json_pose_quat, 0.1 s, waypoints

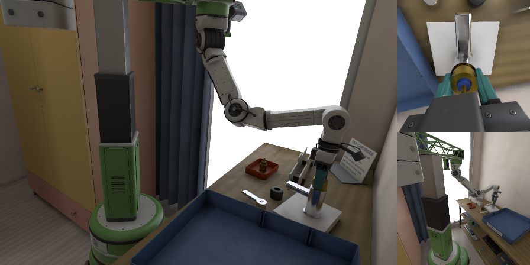R 656 -490 161, 0 0 -100, 70 72 0, 45. Base. Camera 129 -1162 582, 14 93 -34, 99 -13 5
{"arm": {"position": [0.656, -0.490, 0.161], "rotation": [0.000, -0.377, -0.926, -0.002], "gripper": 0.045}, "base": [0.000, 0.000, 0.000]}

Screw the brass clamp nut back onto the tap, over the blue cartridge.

{"arm": {"rotation": [0.000, -0.600, -0.800, -0.002], "gripper": 0.035}}
